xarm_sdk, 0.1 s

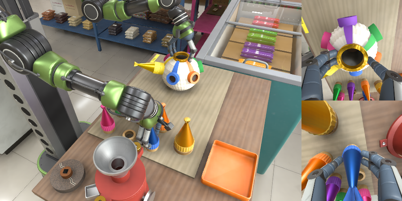R 638 -125 64, 0 0 -100, -17 -99 0, 43, tips 0 -30 146, 12 30 147, -12 30 147. L 598 254 168, 0 0 -100, 96 -27 0, 69, tips 0 44 145, 12 -42 146, -12 -42 147. Base. Camera 858 -540 688, -34 64 -69, 90 44 -3
right.set_servo_cartesian([637.8, -125.5, 64.3, 179.9, 0.1, -9.7])
right.set_gripper_position(288)
right.move_thumb(0.0, -29.9, 146.1)
right.move_index(11.5, 29.9, 147.2)
right.move_middle(-11.5, 29.8, 147.2)
left.set_servo_cartesian([597.7, 253.7, 168.5, 179.9, -0.1, 74.6])
left.set_gripper_position(464)
left.move_thumb(0.0, 44.1, 145.2)
left.move_index(11.5, -41.6, 146.5)
left.move_middle(-11.5, -42.1, 146.7)
base.move(0.0, 0.0, 0.0)

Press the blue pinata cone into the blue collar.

right.set_servo_cartesian([637.4, -125.2, 67.4, 179.9, 0.2, -9.7])
right.set_gripper_position(180)
right.move_thumb(0.0, -25.2, 143.9)
right.move_index(11.5, 26.3, 146.0)
right.move_middle(-11.5, 27.3, 146.0)
left.set_servo_cartesian([597.4, 254.0, 168.7, 179.9, 0.0, 74.6])
left.set_gripper_position(360)
left.move_thumb(0.0, 37.6, 145.0)
left.move_index(11.5, -38.4, 146.4)
left.move_middle(-11.5, -38.1, 146.6)
base.move(-0.1, 0.0, 0.0)
